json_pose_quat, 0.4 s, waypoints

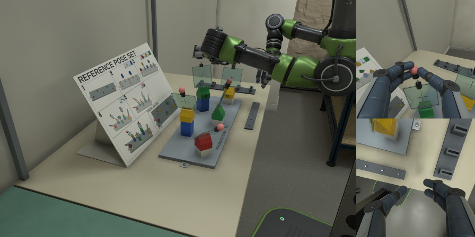R 348 -153 85, 17 8 -98, 57 -82 3, 33, tips 0 -26 145, 12 24 147, -12 25 146. L 517 75 232, 81 -49 -31, -58 -76 -31, 6, tips 0 11 143, 12 -11 145, -12 -13 145. Base. Camera -48 1041 550, 51 -72 -47, -82 -57 0
{"right": {"position": [0.348, -0.153, 0.085], "rotation": [0.011, -0.951, -0.296, -0.092], "gripper": 0.033, "thumb": [0.000, -0.026, 0.145], "index": [0.012, 0.024, 0.147], "middle": [-0.012, 0.025, 0.146]}, "left": {"position": [0.517, 0.075, 0.232], "rotation": [0.064, 0.734, -0.343, 0.582], "gripper": 0.006, "thumb": [0.000, 0.011, 0.143], "index": [0.012, -0.011, 0.145], "middle": [-0.012, -0.013, 0.145]}, "base": [0.000, 0.000, 0.000]}

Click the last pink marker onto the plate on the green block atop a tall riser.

{"right": {"gripper": 0.034, "index": [0.012, 0.024, 0.146]}, "left": {"position": [0.516, 0.075, 0.229], "rotation": [0.063, 0.739, -0.342, 0.577], "gripper": 0.000, "thumb": [0.000, -0.011, 0.131], "index": [0.012, 0.008, 0.134], "middle": [-0.012, 0.011, 0.133]}}
